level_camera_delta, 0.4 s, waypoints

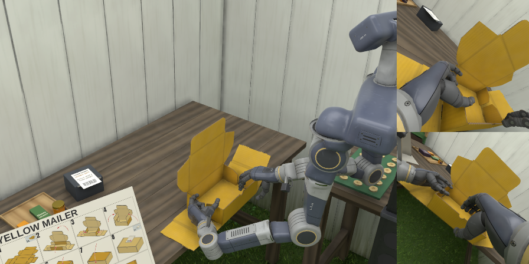R 194 996 1293, -34 93 16, -84 -38 38, 54, tips 15 12 124, 21 82 126, 4 82 125, -12 82 122, -27 84 109. L 37 1026 1289, 44 5 90, 90 -1 -44, 45, tips 20 -7 125, 14 -91 125, 6 -44 74, -10 -40 66, -22 -39 60. Base. Camera 1904, 0 50 87, 100 0 0

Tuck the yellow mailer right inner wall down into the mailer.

R496501499500500500501t500500500i500501500m500500500r500500500l500500500 L501512500499501497505t485504498i493497499m500501500r500499500l500499500
